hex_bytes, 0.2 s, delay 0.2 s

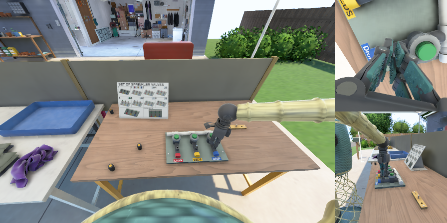R 277 571 384, 0 100 0, 52 1 86, 7. Base. Head 0 41. Camera 665, 0 65 76, 100 0 0

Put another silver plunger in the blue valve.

7FC80483A800800800F57800800800800800
